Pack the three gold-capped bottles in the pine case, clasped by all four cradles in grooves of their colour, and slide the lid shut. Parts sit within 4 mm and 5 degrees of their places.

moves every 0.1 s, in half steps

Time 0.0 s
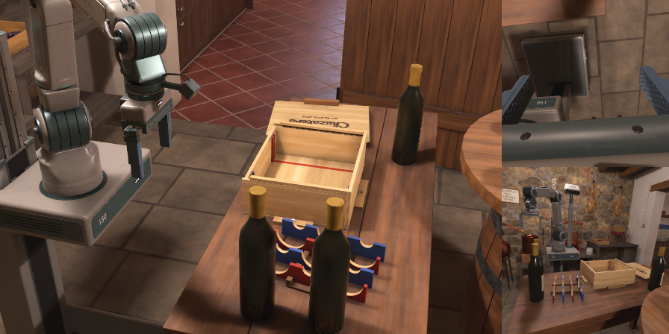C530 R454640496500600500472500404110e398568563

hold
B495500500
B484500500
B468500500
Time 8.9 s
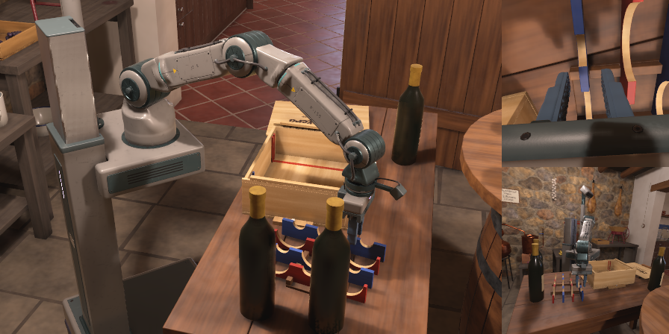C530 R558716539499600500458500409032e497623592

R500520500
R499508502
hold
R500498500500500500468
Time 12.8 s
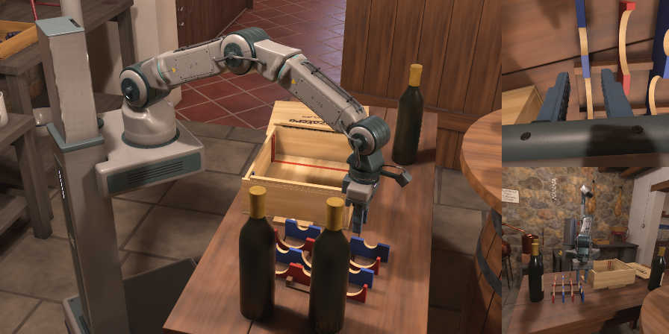C530 R560707538500600500459500409032e496621592

R500552500
R500544500
R500534500
R500520500
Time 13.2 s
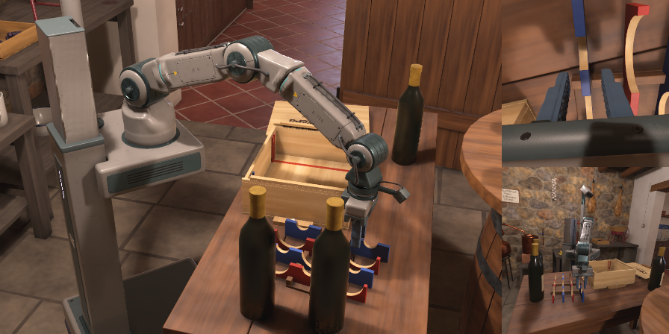C530 R560718538500600500459500409032e497626591

hold
R500500500
R500500500500500500468
hold
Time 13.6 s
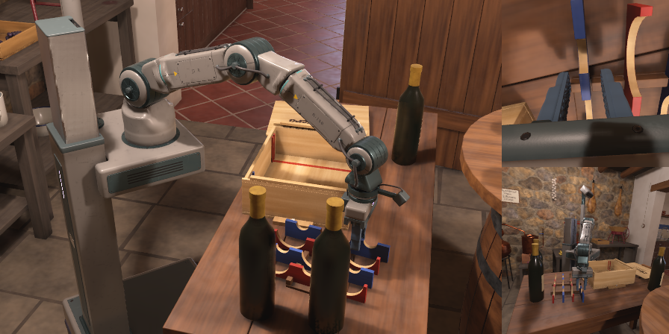C530 R560719538500600500459500409017e497626591

hold
hold
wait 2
R500478500
R500454500
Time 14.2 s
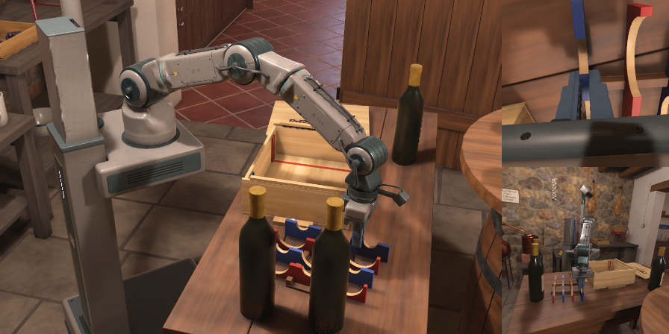C530 R560718538500600500459500409008e497626591

R500428500
R497418505499500502500
R492408521496496503500
R482408542494494504500
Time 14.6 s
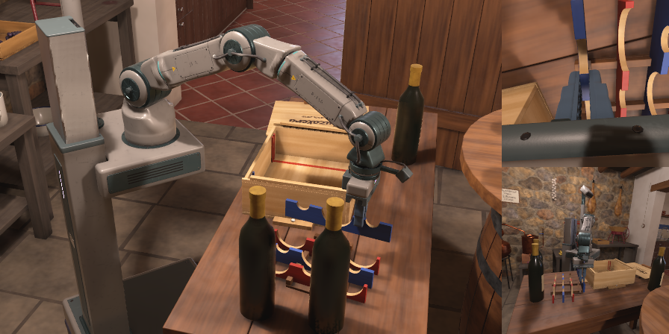C530 R560705539500600499459499409008e495617594

R472420566491492505500
R466436583491490505500
R463450593491490505500
R459456598491490505500
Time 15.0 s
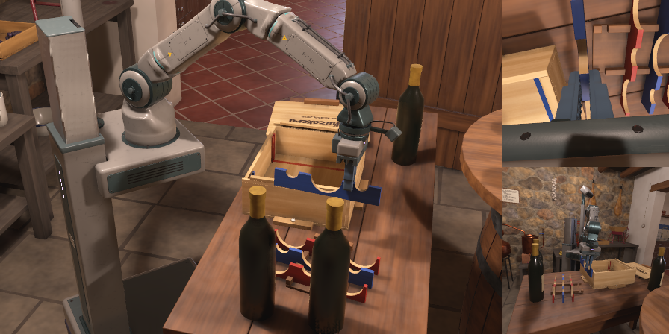C530 R553688555497600492465492406008e488598608

R458466600491490505500
R459476602491490505500
R460494599491490505500
R464512587491492505500
